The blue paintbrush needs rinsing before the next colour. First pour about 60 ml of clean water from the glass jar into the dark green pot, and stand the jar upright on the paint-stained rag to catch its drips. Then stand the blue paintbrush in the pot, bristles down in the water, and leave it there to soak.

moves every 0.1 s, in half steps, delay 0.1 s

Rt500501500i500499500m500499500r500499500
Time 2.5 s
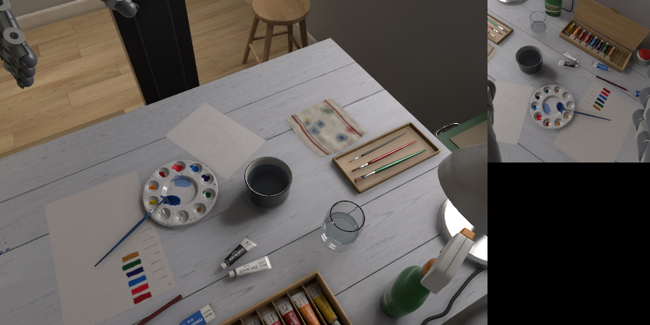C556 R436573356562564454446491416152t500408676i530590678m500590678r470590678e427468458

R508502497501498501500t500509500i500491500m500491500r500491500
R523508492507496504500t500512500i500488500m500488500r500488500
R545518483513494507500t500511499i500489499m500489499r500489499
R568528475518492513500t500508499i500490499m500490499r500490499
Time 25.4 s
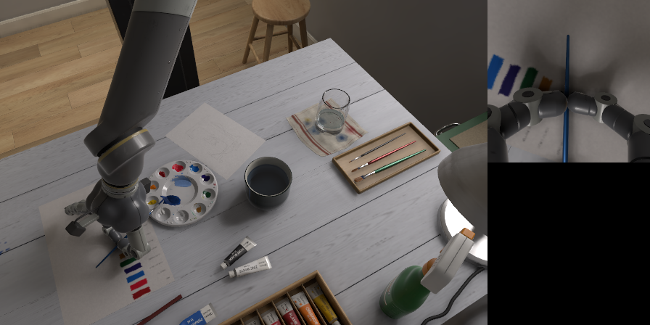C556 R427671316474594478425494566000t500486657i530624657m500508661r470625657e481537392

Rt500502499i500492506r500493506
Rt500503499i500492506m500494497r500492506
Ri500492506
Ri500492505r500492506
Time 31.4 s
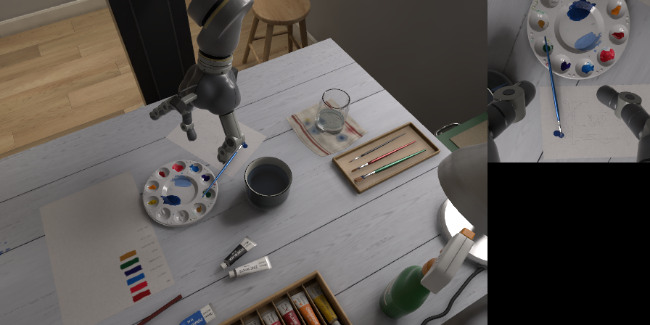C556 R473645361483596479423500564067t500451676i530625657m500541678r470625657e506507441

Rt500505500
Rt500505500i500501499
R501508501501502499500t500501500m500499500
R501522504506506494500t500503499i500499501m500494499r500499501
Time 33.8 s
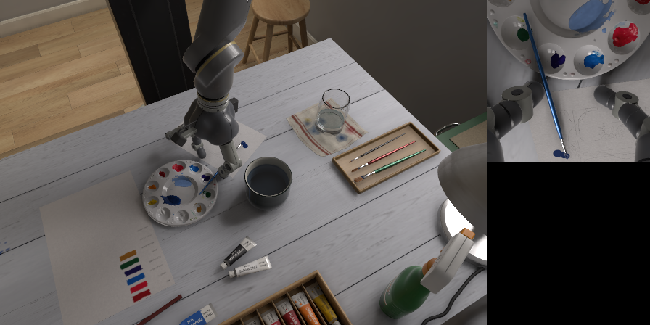C556 R474667363490599490431500572053t500462676i530621660m500538678r470624658e504518423

Rt500505500m500495500
Rt500505500m500495500
Rt500505500m500495500
Rt500505500m500495500
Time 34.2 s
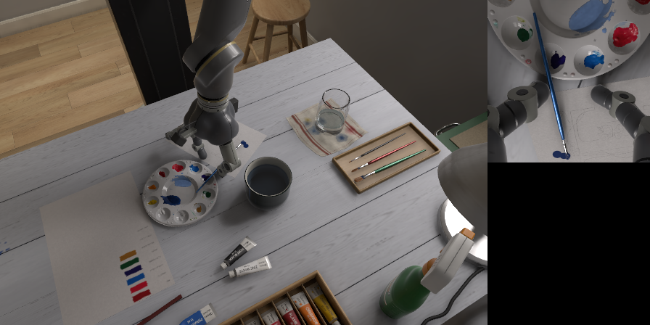C556 R474667363490599490430501572043t500467676i530621660m500534678r470624658e504518423

Rt500505500m500495500
Rt500505500m500495500
Rt500505500m500495500
Rt500505500m500495500
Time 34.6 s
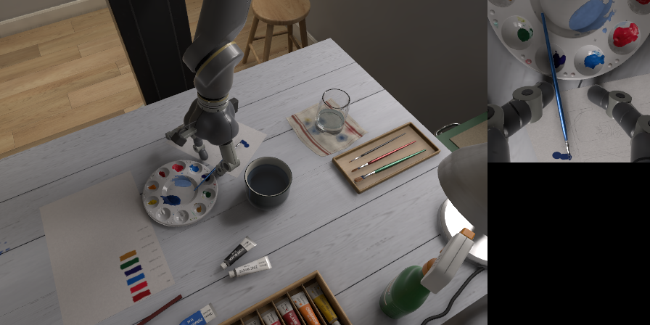C556 R474667363490599490430501572034t500473676i530621660m500530678r470624658e504518423

Rt500505500m500495500
Rt500505500m500495500
Rt500505500m500495500
Rt500505500m500495500
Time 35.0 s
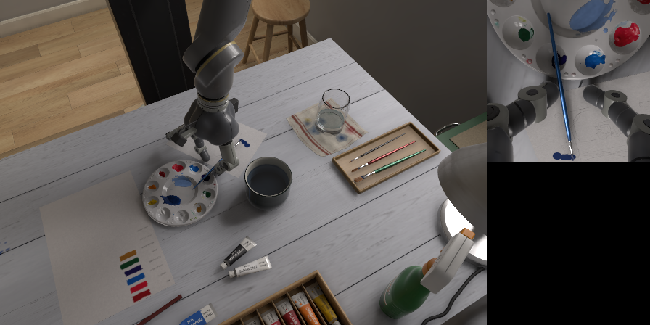C556 R474667363491599490430501572024t500478676i530621660m500525678r470624658e503518423

Rt500505500m500495500
Rt500505500m500495500
Rt500505500m500495500
Rt500505500m500495500
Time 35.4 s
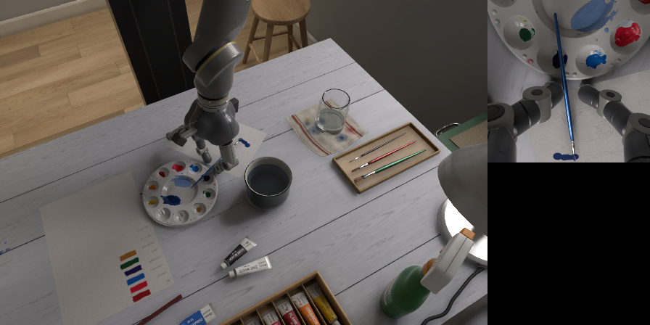C556 R474667363491599489431501572014t500482676i530621660m500520678r470624658e503517423

Rt500505500m500495500
Rt500505500m500495500
Rt500505500m500495500
Rt500505500m500495500
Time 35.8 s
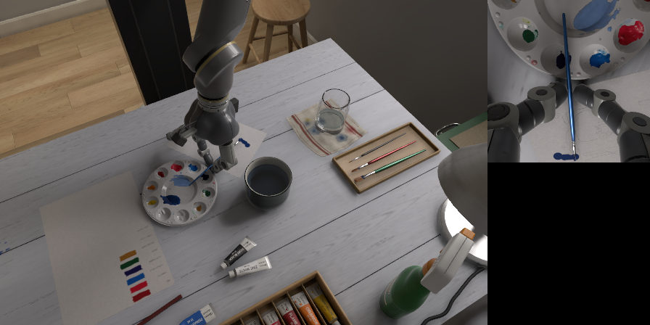C556 R474667363491599489431501572004t500487676i530621660m500514678r470624658e503517423

Rt500501499m500498499
Rt500504498i500502498m500494497r500499500
Rt500507497i500498502m500489495r500496504
Rt500509496i500494505m500487494r500492507
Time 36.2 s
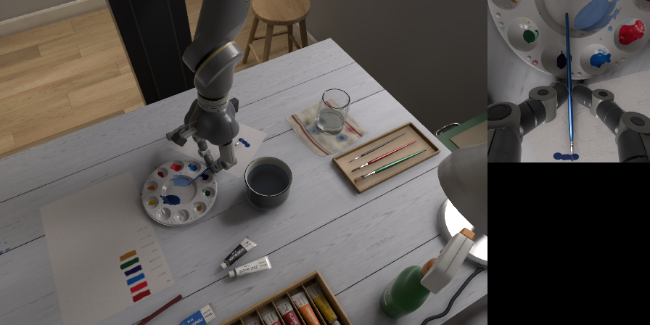C556 R474667363491599489431501572001t500488676i530621660m500513678r470622660e503517423

R499500501i500492506m500488495r500492506
R499492501i500491507r500492506
R499482501i500493505r500493505
R500476500i500493504r500492505
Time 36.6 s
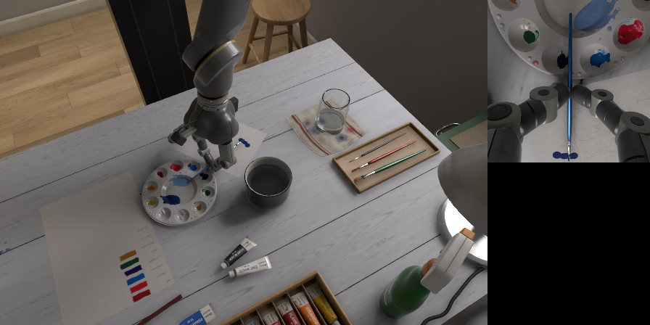C556 R474665363491599489430501572000t500489675i530613667m500512677r470613667e503517423

R500472500i500496502
R499460499i500496503r500494503
R500448500i500493504r500494503
R500440500i500494504r500494503
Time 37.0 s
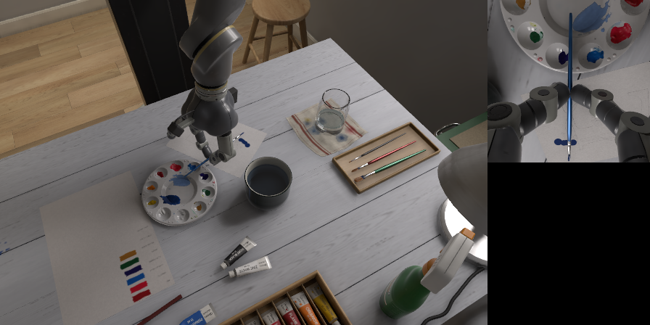C556 R474658363491599489430501572000t500489675i530608670m500512677r470604672e503513427

R500440500i500501499r500493503
R500450500
R500464500r500495502
R500480500
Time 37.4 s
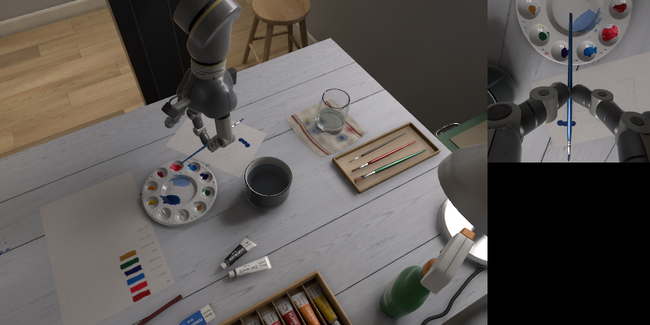C556 R474646363491599489430501572000t500489675i530602674m500512677r470597675e501505434

hold
hold
hold
R507494493497496503500
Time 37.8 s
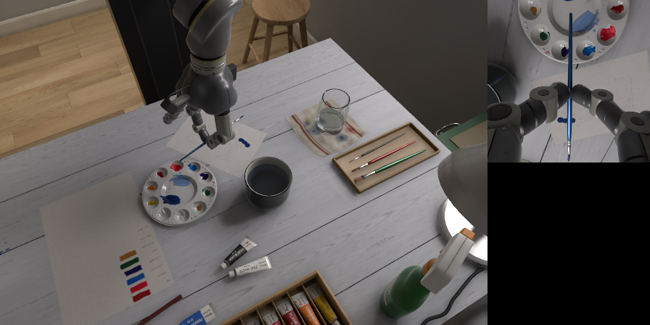C556 R474644363491599489430501572000t500489675i530603674m500512677r470595676e501504436

R516484485493492504500
R528474475486486506500
R534468466480480508500
R540464463477476511500
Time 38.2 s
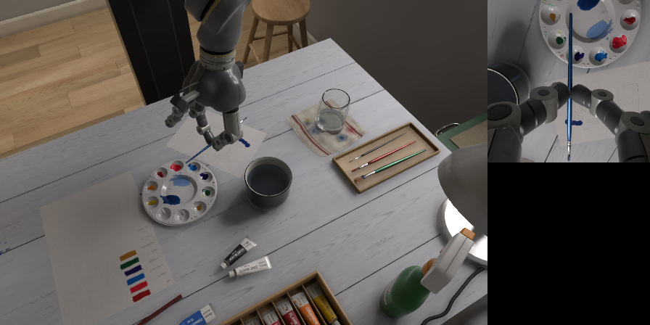C556 R478640359488598481425504566000t500489675i530603674m500512677r470595676e503504440

R541464462474476511500
R543468461474476511500
R540470461474476511500
R540476461474474511500
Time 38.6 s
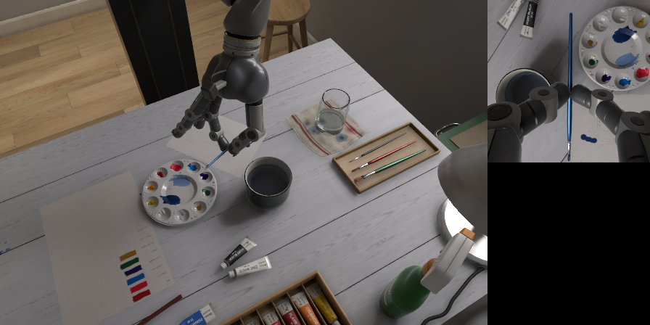C556 R487632350485591462413507550000t500489675i530603674m500512677r470595676e507504449

R538482462474474511500
R535486465476476510500
R534490466476476510500
R533494465474474511500
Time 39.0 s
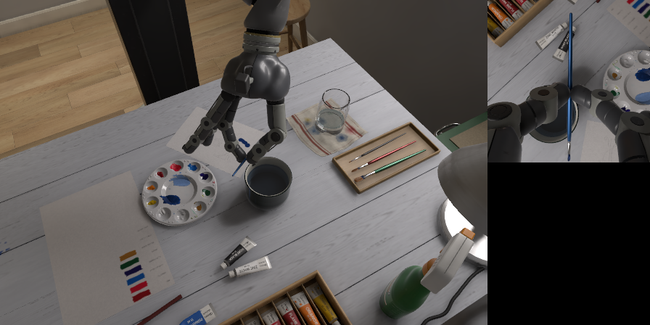C556 R495628342487583445406507533000t500489675i530603674m500512677r470595676e509505453

R533496465474474511500
R533496468476478510500
R528496472479480507500
R521496479483484506500
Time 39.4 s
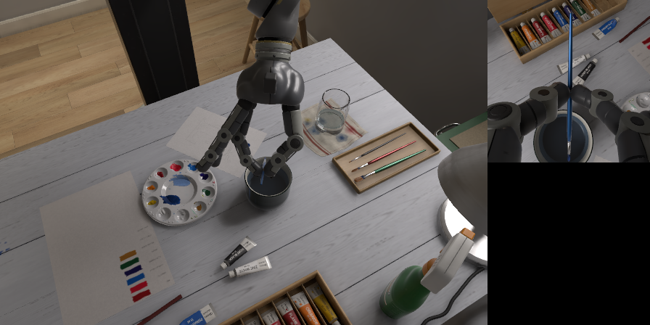C556 R502627334492570429401503514000t500489675i530603674m500512677r470595676e508506450

R513498484490490504500
R507500493494494503500
hold
hold
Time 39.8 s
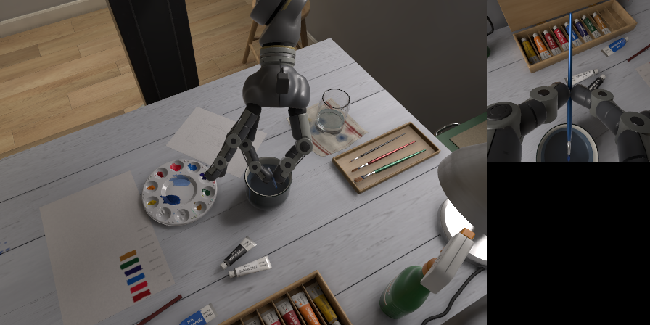C556 R506626330496564423400499505000t500489675i530603674m500512677r470595676e508507447

R499500501500500497500
R500500500
R500508500500500500500
R500524503
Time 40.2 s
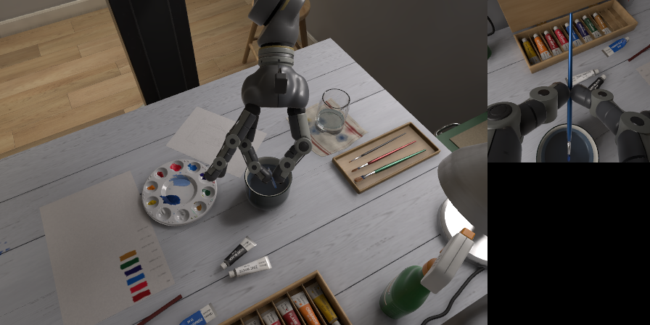C556 R506626330497564423400501505000t500489675i530603674m500512677r470595676e507506446

R500542506
R500556506
R501558507
R500554508e520540486
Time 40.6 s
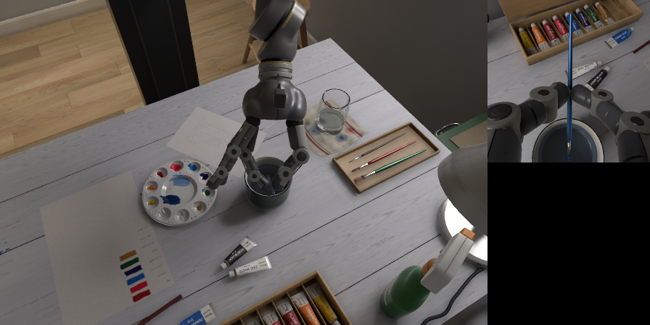C556 R506637331496564423400500505000t500489675i530603674m500512677r470595676e509511443

R499544507e517536489
R500534506e511526489
R499528504499500499500e509520489
R500526503e507520490
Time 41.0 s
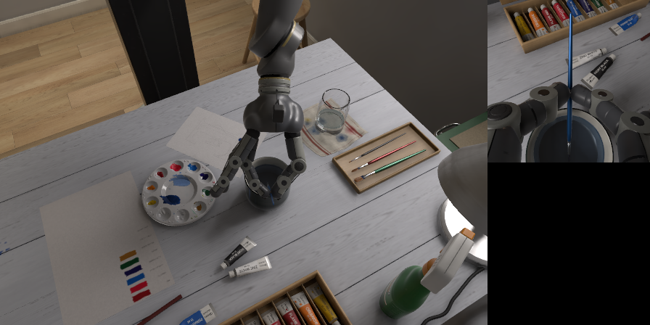C556 R506646333496563423400500505000t500489675i530603674m500512677r470595676e513518440

R500520503500500500500e504514493
Re501506496
hold
R500500500
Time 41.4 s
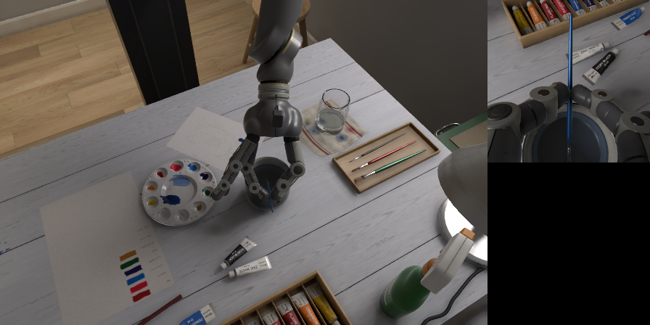C556 R506649333496563422400500505000t500489675i530603674m500512677r470595676e514521439

hold
Rt500504498i500503498m500494498
Rt500499500i500501500m500499500
Rt500498500m500501500
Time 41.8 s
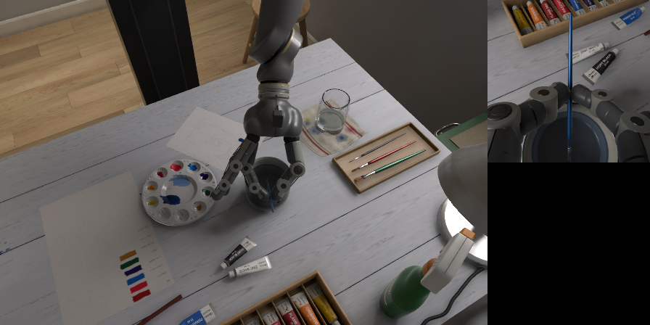C556 R506649333496563422400500505000t500489675i530603674m500512678r470595676e514521438

Rt500497500m500503500
Rt500497500m500504500
Rt500490500i500506496m500508500r500508496
Rt500483500i500513491m500516500r500516491
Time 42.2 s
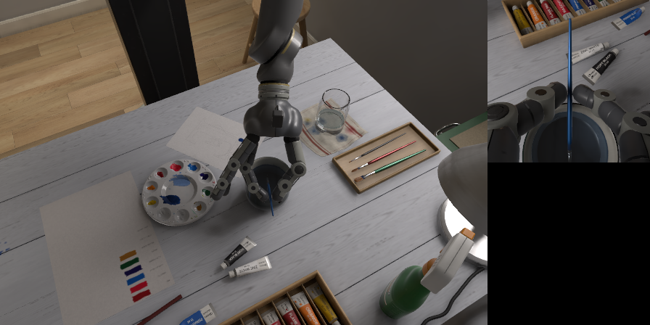C556 R506649333496563422400500505007t500486676i530603673m500515678r470595676e514521438

Rt500476500i500513491m500523500r500517491
Rt500473500i500512491m500527500r500516490
Rt500474500i500511491m500523500r500513490
Rt500482500r500511491
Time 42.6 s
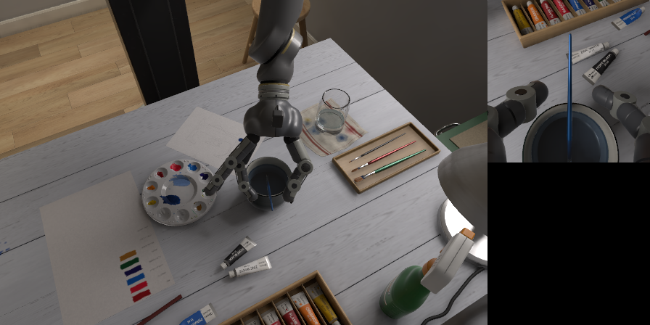C556 R506649333496563422400500505055t500461676i530617663m500540678r470614665e514521438

Rm500507500r500508493
Rr500505496
Ri500501499
Ri500501499
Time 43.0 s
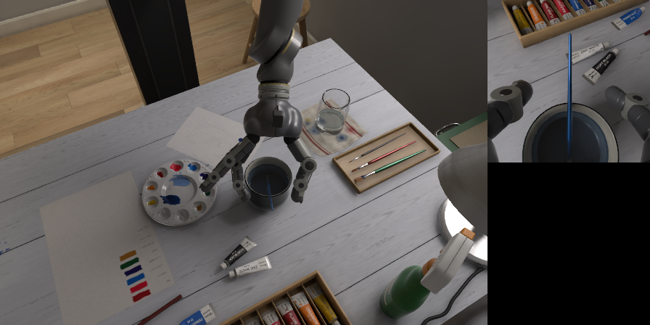C556 R506649333496563422400500505079t500448676i530624658m500550678r470624657e514521438

hold
R500498503
hold
R500492508
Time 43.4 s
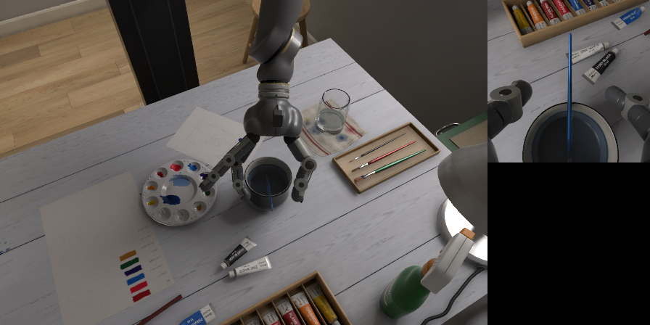C556 R506649334496563422400500505079t500448676i530624657m500550678r470624657e514521439

R500484520
R501474530
R503464540
R501456541504500501500
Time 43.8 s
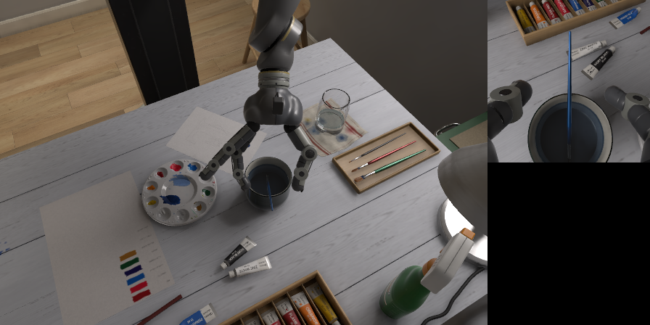C556 R506644338497563422400500505079t500448676i530624657m500550678r470624657e514518442

R501450535508500500500
R500440528516502499500
R499426521524502499500
R501418518530500499500
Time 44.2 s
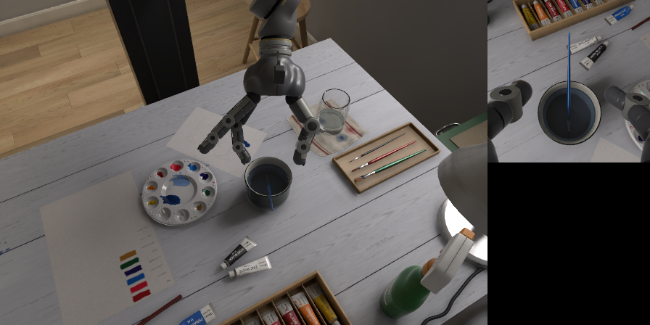C556 R506632346497570428400500505079t500448676i530624657m500550678r470624657e508506451

R501414516531500500500
R503416514531500500500
R503422514530500499500e479476535
R499434510525500500500e477478517
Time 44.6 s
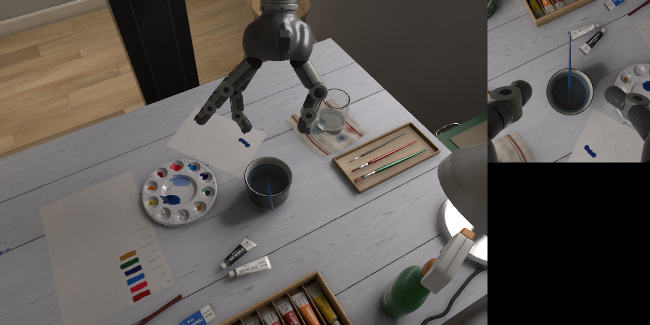C556 R507615350498584446400500505079t500448676i530624657m500550678r470624657e502495464

R497450506518500501500e484484507
R501470504511500500500
R500486500
R497496497
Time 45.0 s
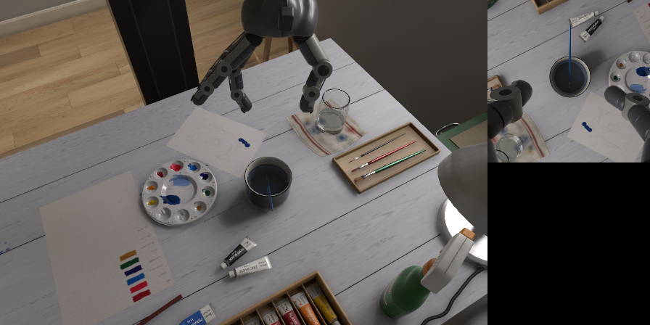C556 R507606352498590456400501504079t500448676i530624657m500550678r470624657e497491466

hold
hold
hold
hold
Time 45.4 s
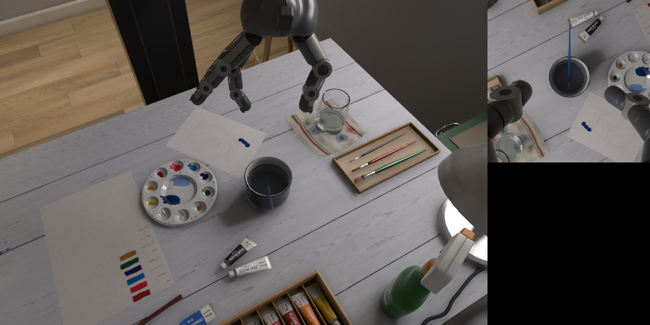C556 R507605352498590456400500505079t500448676i530624657m500550678r470624657e497491466

hold
hold
hold
R500500500
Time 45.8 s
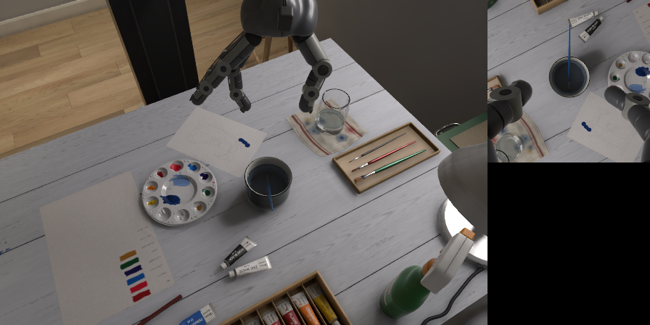C556 R506605352498590456400500505079t500448676i530624657m500550678r470624657e497491466

hold
hold
hold
hold
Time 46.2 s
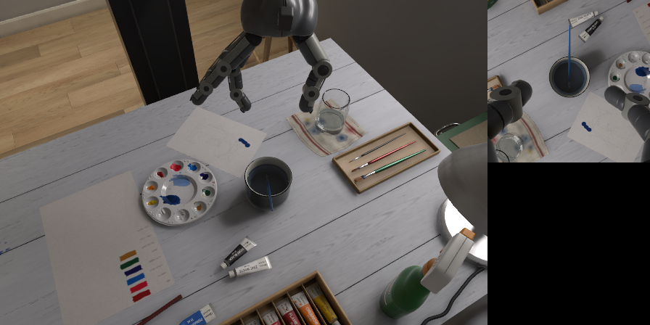C556 R507605352498590456400500505079t500448676i530624657m500550678r470624657e497491466

hold
hold
hold
hold
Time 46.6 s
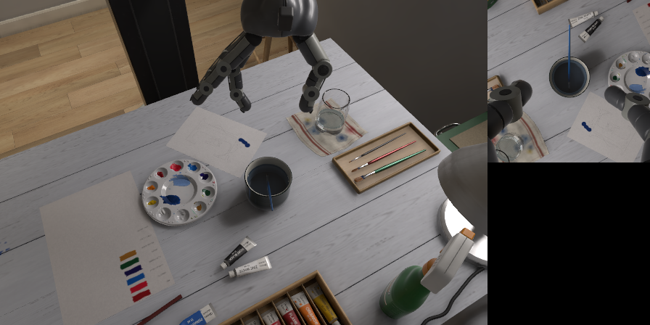C556 R507605352498590456400500505079t500448676i530624657m500550678r470624657e497491466

done
